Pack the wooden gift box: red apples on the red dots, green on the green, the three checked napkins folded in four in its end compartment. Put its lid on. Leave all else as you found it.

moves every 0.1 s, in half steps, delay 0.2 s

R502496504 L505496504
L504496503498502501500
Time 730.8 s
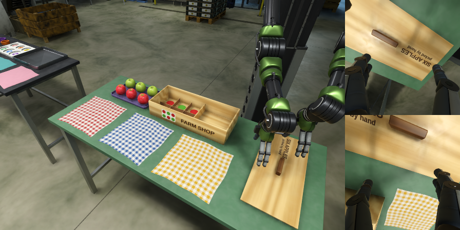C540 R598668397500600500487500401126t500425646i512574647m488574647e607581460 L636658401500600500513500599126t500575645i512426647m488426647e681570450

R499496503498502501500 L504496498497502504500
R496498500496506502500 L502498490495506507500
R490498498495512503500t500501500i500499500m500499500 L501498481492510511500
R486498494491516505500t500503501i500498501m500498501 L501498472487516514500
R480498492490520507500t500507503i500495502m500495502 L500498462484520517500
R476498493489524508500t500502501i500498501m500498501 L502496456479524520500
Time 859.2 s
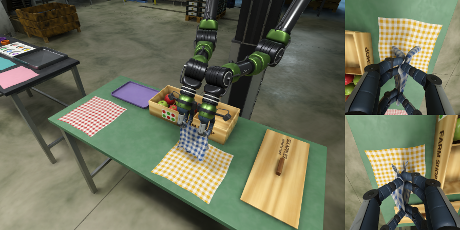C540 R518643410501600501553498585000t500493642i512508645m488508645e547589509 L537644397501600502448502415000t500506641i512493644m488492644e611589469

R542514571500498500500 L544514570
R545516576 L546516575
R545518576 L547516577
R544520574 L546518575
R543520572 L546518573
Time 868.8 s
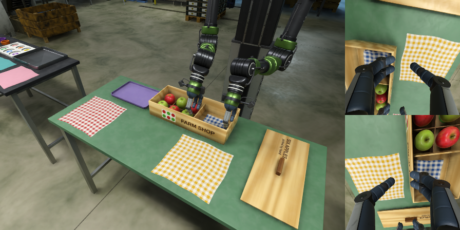C540 R527644437501600502553498585033t500475646i512524647m488524647e554604537 L564644414501600502453502412033t500526646i512476647m488476647e635604489

R432476418500502500500 L477478392498494501500t500501500
R436478423t500499500i500501500 L478478399t500501500m500499500
R443480431i500501500m500501500 L481478408500496500500i500499500m500499500
R452482444 L485482424
R463484456 L489484440498496501500
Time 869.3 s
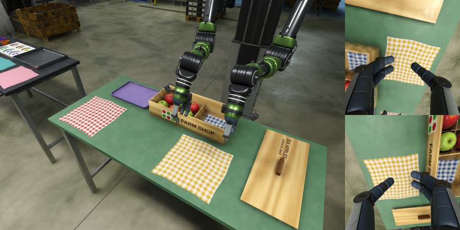C540 R512640419501600502555497584036t500473646i512526647m488526647e546594517 L559640390501600502456502410036t500527646i512474647m488474647e623596472

R475488470 L492488459
R483492482 L495490473
R492496493498502501500 L498496488
hold
R501498502 L500498500
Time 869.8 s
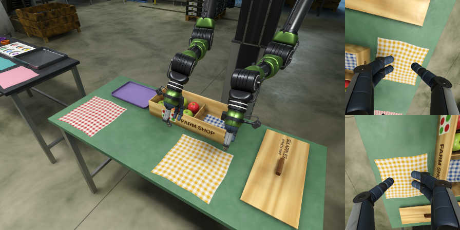C540 R505638410501600502555498584037t500472646i512526647m488527647e541586507 L556638379500600502458502409037t500528646i512473647m488473647e618588462

R501498502
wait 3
L502498504
L504498503
hold
hold
L502498504
hold
hold
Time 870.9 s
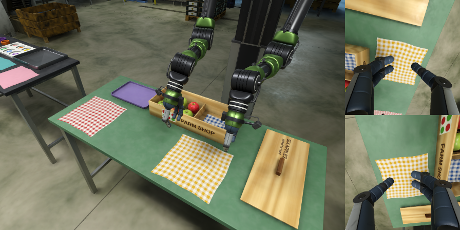C540 R504638410501600502555498583037t500472646i512526647m488527647e541586506 L556638378500600501458501409037t500528646i512473647m488473647e618588462

R501500502 L501500502
R501508502e497506495 L501508502e497506495
R501520502e498520496 L501522502e497520495
R502536504e498536496 L501536502e497534495
R501548502e498544496 L501548502e497542495
R501560502e498548496 L501558502e498546496
R501560502e498548496 L502560504e498548496
